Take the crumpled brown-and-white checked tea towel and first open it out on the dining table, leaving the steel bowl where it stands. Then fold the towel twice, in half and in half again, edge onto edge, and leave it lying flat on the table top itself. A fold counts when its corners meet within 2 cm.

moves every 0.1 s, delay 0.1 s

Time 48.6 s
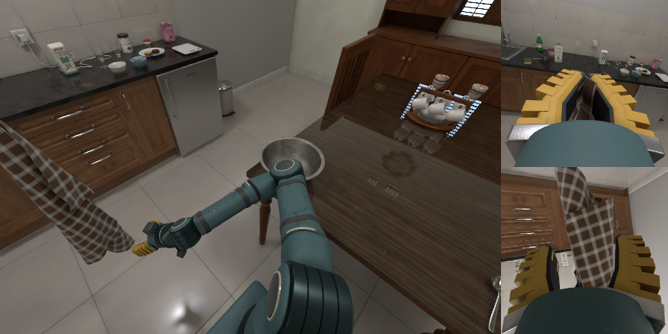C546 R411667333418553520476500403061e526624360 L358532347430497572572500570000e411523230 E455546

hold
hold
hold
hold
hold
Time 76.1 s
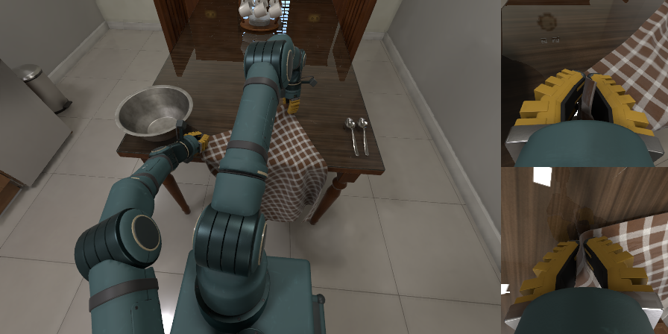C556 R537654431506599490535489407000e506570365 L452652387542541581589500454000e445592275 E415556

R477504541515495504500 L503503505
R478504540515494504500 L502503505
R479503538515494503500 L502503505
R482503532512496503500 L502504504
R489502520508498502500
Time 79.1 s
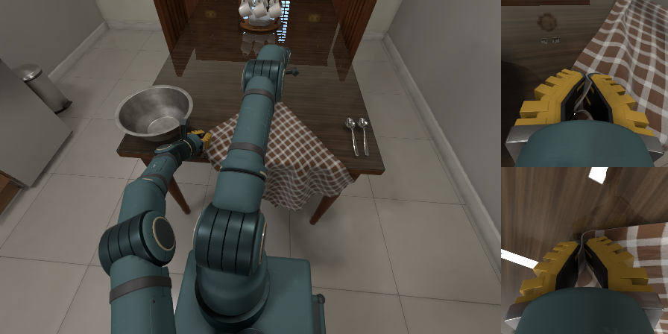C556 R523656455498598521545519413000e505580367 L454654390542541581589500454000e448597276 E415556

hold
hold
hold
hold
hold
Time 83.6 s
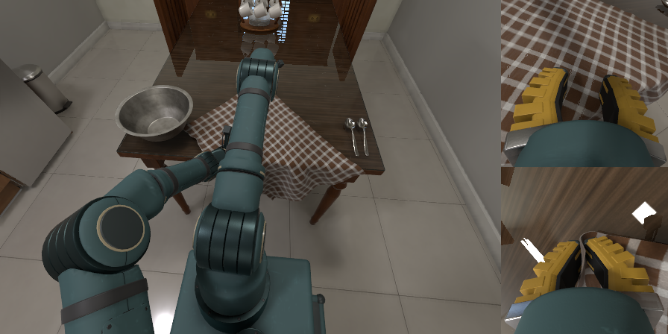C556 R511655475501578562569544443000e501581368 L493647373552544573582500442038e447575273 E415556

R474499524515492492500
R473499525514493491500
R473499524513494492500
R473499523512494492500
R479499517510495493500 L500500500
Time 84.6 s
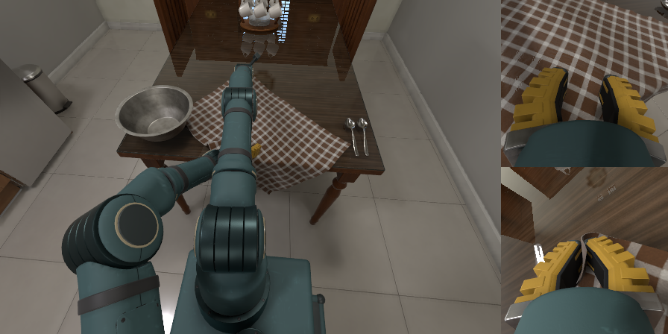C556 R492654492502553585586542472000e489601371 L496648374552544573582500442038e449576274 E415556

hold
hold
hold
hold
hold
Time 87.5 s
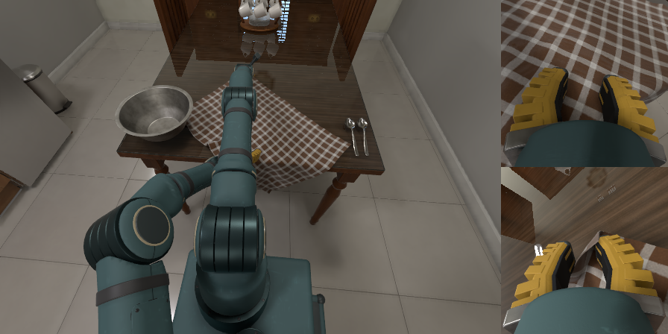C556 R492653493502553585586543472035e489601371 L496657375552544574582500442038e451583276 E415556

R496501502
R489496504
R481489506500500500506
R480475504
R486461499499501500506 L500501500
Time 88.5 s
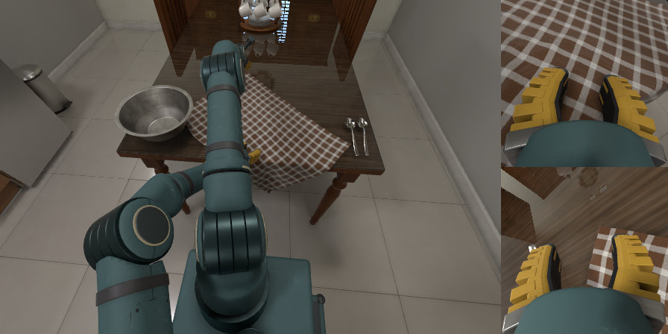C556 R489635483510560579585536462056e479572367 L496657375552544573582500442038e451583276 E415556

R530498453488510495500
R530500453488509495503
R529503451488510496500
R527506451488510496500e485478485
R525511451487510497500e486484488
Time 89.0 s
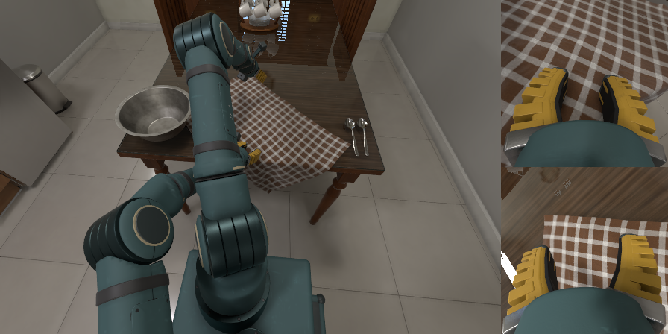C556 R503635460526572564580522443066e474555360 L496657375552544574582500442038e451583276 E415556

R523515451487510498500
R521519452488511499500
R519522452488511499500
R516522456489509499500
R513519462490508500500
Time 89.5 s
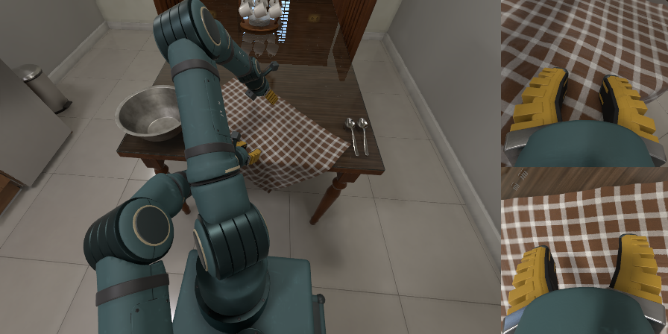C556 R515644431538583539567504426066e469548354 L496656375552544573582500442038e451583276 E415556

R508512476493506500500
R504506489
hold
hold
hold
hold
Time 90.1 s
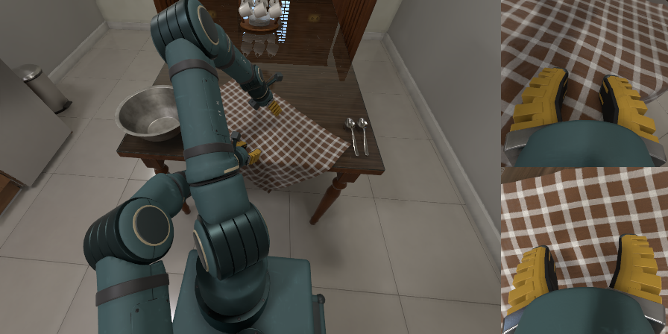C556 R517647425540586532563500422066e468548354 L496656375552544574582500442038e451583276 E415556

hold
R499500501
hold
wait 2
R500511500
R500521500
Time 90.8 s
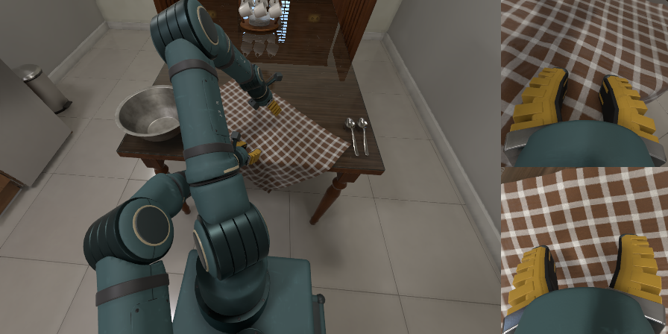C556 R517648425540586532563500422066e468548354 L496656375552544574582500442038e451583276 E415556

R500525501
R501522501
R500514500
L499499499500500500507
L495491494499500500500
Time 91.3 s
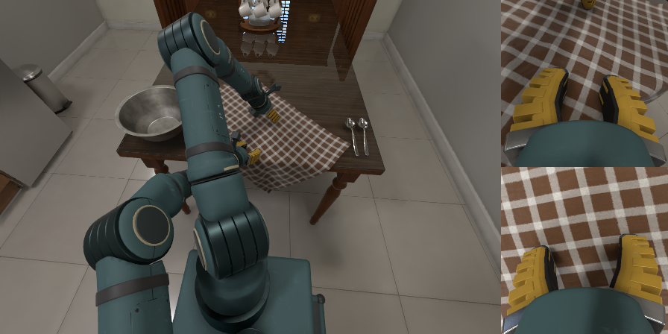C556 R517658425540586532563500422066e468555358 L496656375552544573582500442038e451583276 E415556

L489481489498500501514e486479491
L479475485497500502500
L469475484497500502507
L460481486496500502500
L454487489496501503500
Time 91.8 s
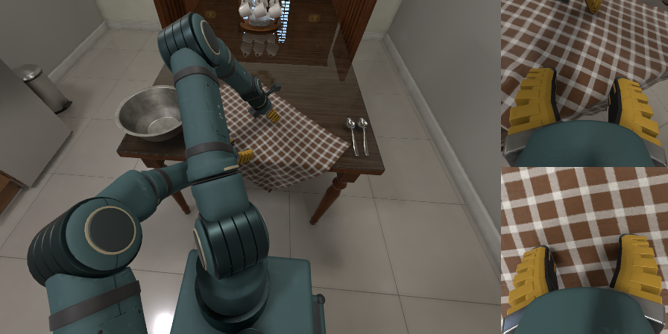C556 R517658425540586532563500422066e468555358 L485646369550548572582500443057e444572271 E415556

L452491491496501503500
L454492492496500502505
L457493492497500502500
L465495493497500502500
L480497497
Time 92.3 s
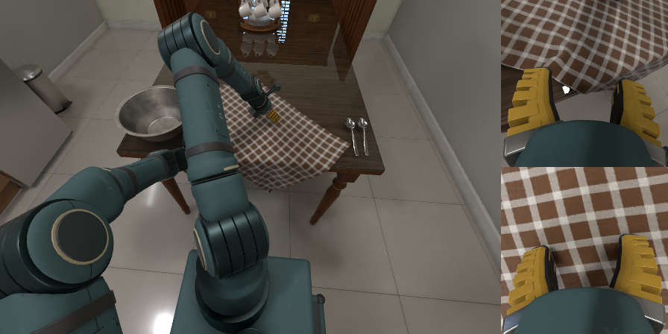C556 R517658425540586532563500422066e468555358 L460641364548555568582499442064e440562265 E415556

L494499499
hold
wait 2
R500501500
R500502502
R498502510500499500500
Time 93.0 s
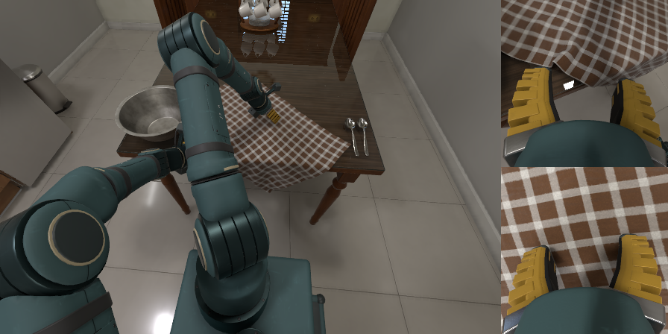C556 R517658425540586532563500422066e468556358 L458641364548556568582499442064e440561265 E415556

R495502519500498500500
R492502526500497500500
R491502528
R492502530500497500500
R492502530500497500500
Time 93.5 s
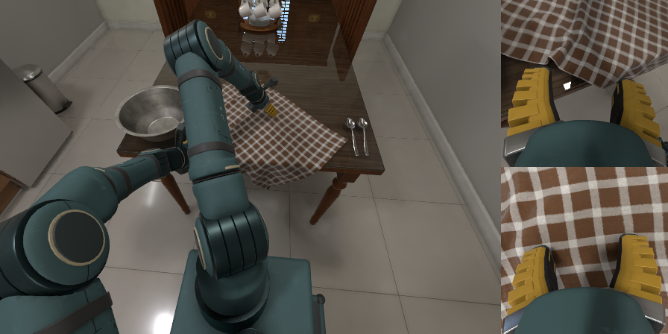C556 R514658436539586533565500424066e469562362 L458641364548556568582499442064e440561265 E415556

R492502530500496500500
R493502530501495500500
R495502530501495500500
R496502530500494500500
R497503530500493501500
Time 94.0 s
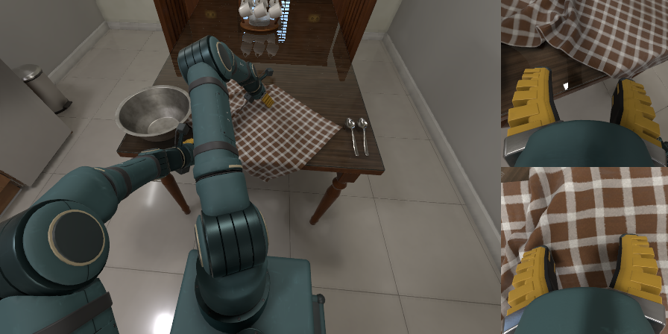C556 R511658452537586537571500430066e474571366 L458641364548556568582499442064e440561265 E415556

R500503531500491501500
R501503531500490500500
R502503530501490500500
R502503529501490500500
R503503525500491500500
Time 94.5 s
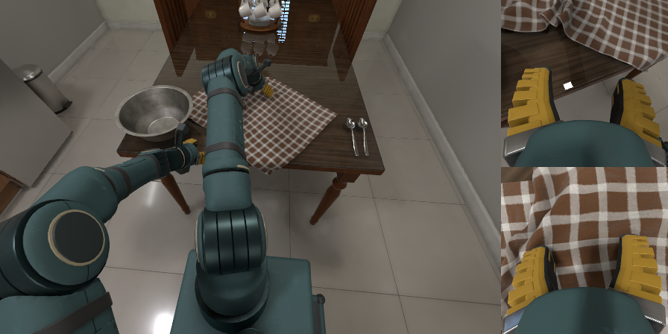C556 R511658466531586541580500441066e482582370 L458641364548556568582499442064e440561265 E415556

R502503515
hold
R500503501501499500500
hold
hold
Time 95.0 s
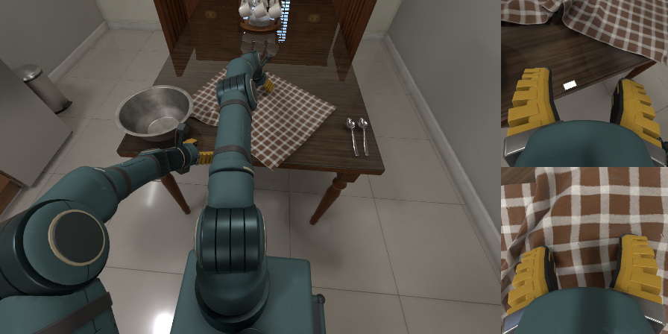C556 R512658473527586544585500447066e488592371 L458641364548556568582499442064e440561265 E415556

hold
hold
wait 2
R499487499500500501490
R495471496500499501490
R484460492501495500478
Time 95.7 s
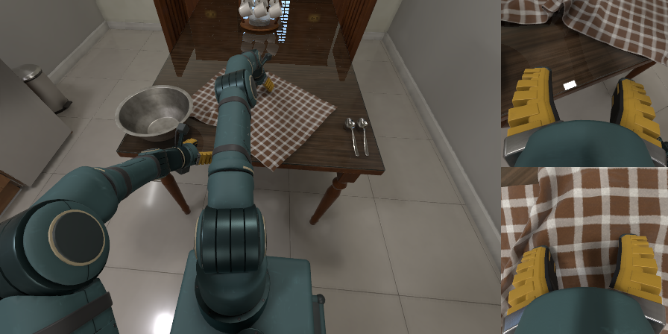C556 R511655472527586544585500448066e488590370 L458641363548556568582499442064e440561264 E415556

R472464487502491500466
R461477485504487501500
R456491484505484502460
R454499483505483501460
R452500483505482501460e500474489
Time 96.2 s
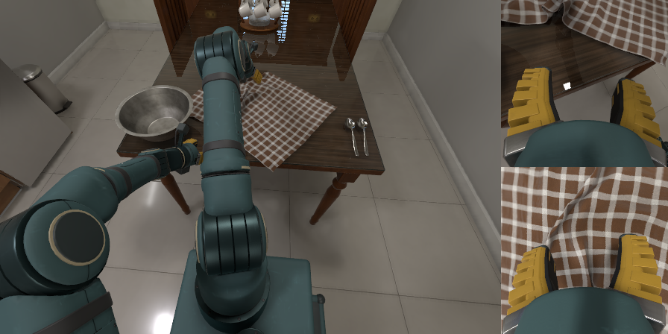C556 R493642465515583554594504467064e481565365 L458641364548556568582499442064e440561265 E415556

R452500483505482501460e507479491 L500500500
R455501485505482502467e507485493
R458507486504484502500e503492496
R464514488503487501500e499500500
R478521492502492501500
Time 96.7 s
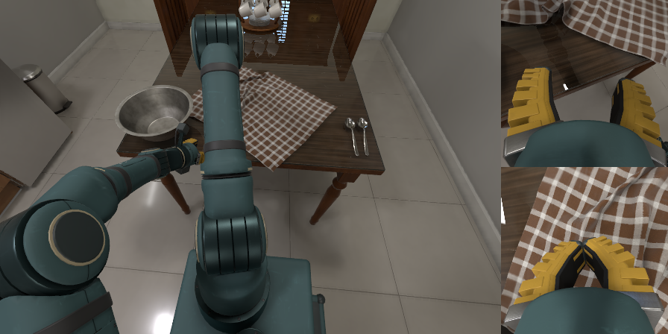C556 R469644457495578563600508498000e481554360 L458641364548556568582499442064e440561265 E415556

R489527496501496501500
R496529499
R499526500
R500516500
hold
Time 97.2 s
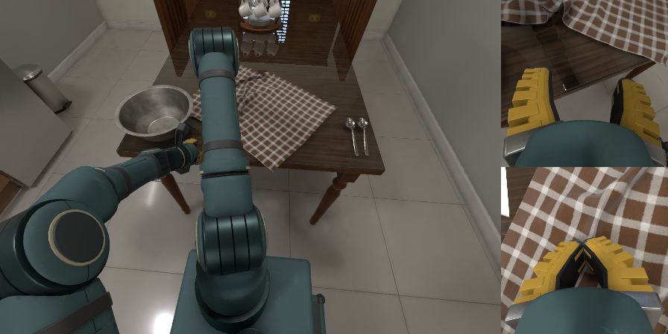C556 R464657456491576564600508504000e478562363 L458641364548556568582499442064e440561265 E415556

hold
hold
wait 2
R496503503
R488503508
R480502513
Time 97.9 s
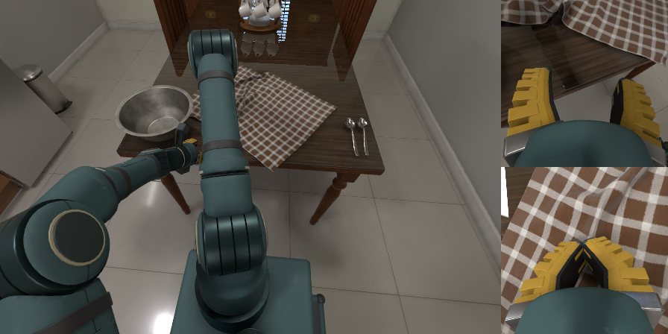C556 R463657457491577564600508504000e477563364 L458641364548556568582500442064e440561265 E415556

R476502515
R475503515
R476503515
R476502515
R476502516
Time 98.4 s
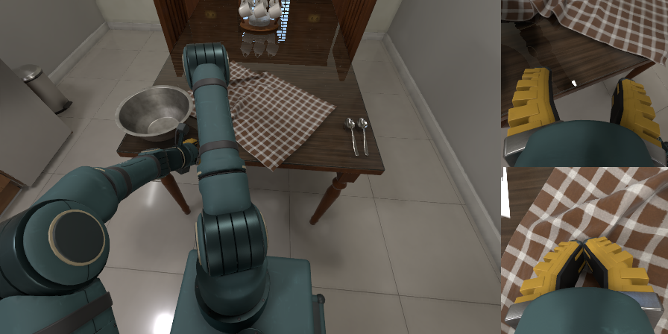C556 R451657465491577563600508504000e471572366 L458641364548556568582499442064e440561265 E415556

R476503515
R476503515
R476503515
R478503515
R483502511
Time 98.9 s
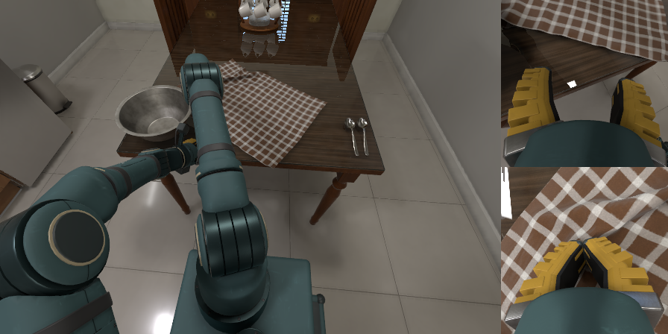C556 R440657472492577563600508504000e466585368 L458641364548556568582499442064e440561265 E415556

hold
R497503502
hold
hold
R502486500
